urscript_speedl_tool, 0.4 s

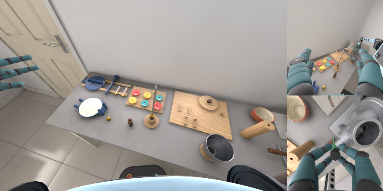R 728 457 91, 4 100 -1, 51 -2 -86, 15, tips 19 -15 131, 19 16 131, -19 16 131, -19 -16 131. L -370 213 262, 91 7 40, 40 -26 -88, 112, tips 19 66 131, 19 -66 131, -19 -66 131, -19 66 131. Base. Camera 1444, 0 79 61, 100 0 0

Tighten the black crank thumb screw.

speedl(in_tool([0.000, 0.000, -0.002, 0.01, 0.00, -1.99]), a=5) # right
rq_move(221) # right
set_thumb([0.000, 0.000, 0.000]) # right
set_index([0.000, 0.000, 0.000]) # right
set_middle([0.000, 0.000, 0.000]) # right
set_ring([0.000, 0.000, 0.000]) # right
speedl(in_tool([0.000, 0.000, 0.000, 0.00, 0.00, 0.00]), a=5) # left
rq_move(0) # left
set_thumb([0.000, 0.000, 0.000]) # left
set_index([0.000, 0.000, 0.000]) # left
set_middle([0.000, 0.000, 0.000]) # left
set_ring([0.000, 0.000, 0.000]) # left
set_base([0.000, 0.000, 0.000])
